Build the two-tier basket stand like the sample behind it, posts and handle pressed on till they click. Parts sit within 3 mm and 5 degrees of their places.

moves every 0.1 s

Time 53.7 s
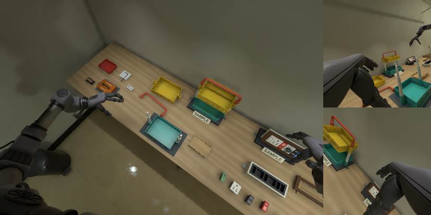C565 R643652270500600500535500594096t515488623i526605624m505606625r484606622l460602603e612613169 L436673331567574487432553449096t515512623i526394624m505394626r484393622l461401605e376620255 E520566

L486487505513509512500
L485487506513509512500
L485487507513508512500
L486488506513508512500
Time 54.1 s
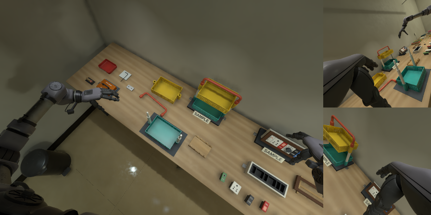C565 R642652270500600500535500594096t515488623i526605624m505606625r484606622l460602603e612613169 L429668334551586496418547468096t515512623i526394624m505394626r484394622l461401605e371612257 E520566

L487489506512508511500
L490491505510507510500
L493493504508505508500
L496496502506503506500
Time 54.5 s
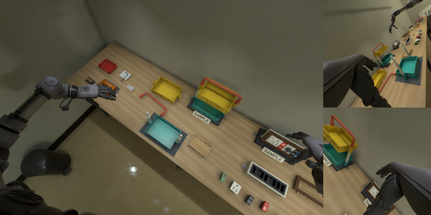C565 R643652270500600500535500594096t515488623i526605624m505606625r484606622l460602603e612613169 L424665337539592504410539482096t515512623i526394624m505394626r484394622l461401605e368606258 E520566

L498498501505502504500
hold
hold
hold
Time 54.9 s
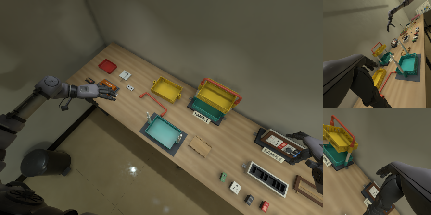C565 R643652270500600500535500594096t515488623i526605624m505606625r484606622l460602603e612613169 L424665337537593507409537484096t515512623i526394624m505394626r484394622l461401605e367604258 E520566

B502495495
B506484486
B511469473
B515456461
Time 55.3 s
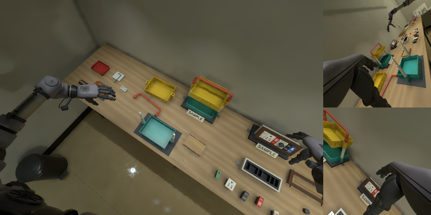C565 R642652270500600500535500594096t515488623i526605624m505606625r484606622l460602603e610613171 L424665337537593506409538484096t515512623i526394624m505394626r484394622l461401605e364604256 E520566

B517447453
B519443449
L500500499 B519443449
B518448453
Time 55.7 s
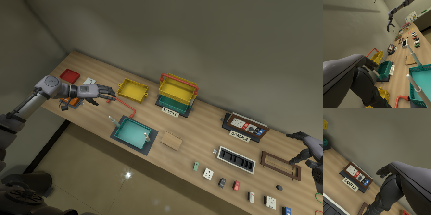C565 R643652271500600501535500594096t515488623i526605624m505606625r484606622l460602603e609613171 L424665337537593506409538484096t515512623i526394624m505394626r484394622l461401605e362604256 E520566

B515456461
B510470472
B505484485
hold
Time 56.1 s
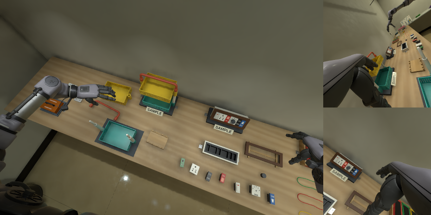C565 R643652270500600500535500594096t515488623i526605624m505606625r484606622l460602603e612613169 L424665336537593506409537484096t515512623i526394624m505394626r484394622l461401605e366604258 E520566

hold
hold
hold
hold
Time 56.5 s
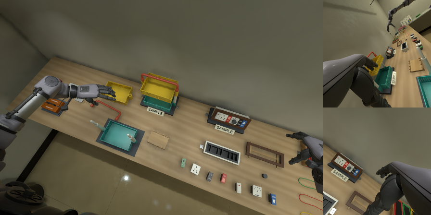C565 R642652270500600500535500594096t515488623i526605624m505606625r484606622l460602603e612613169 L424665337537593506409538484096t515512623i526394624m505394626r484394622l461400604e367604258 E520566

hold
hold
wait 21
L499500499
L492501497498500500500
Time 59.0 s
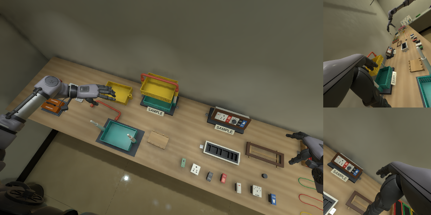C565 R643652270500600500535500594096t515488623i526605624m505606625r484606622l460602603e612613169 L424665336537593506409538484096t515512623i526394624m505394626r484394622l461399604e366604258 E520566

L484503493495501500500
L476507484492500500500
L471511474488499501500
L467513466485497502500
